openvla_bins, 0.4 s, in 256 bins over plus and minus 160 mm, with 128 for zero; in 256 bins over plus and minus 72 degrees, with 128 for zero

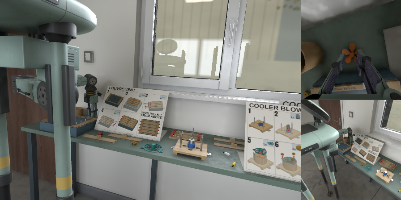R -409 96 1254, -8 92 38, 83 27 -48, 32. Base. Camera 1114, 6 -99 -16

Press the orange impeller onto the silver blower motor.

128 144 134 107 127 126 68 128 128 128
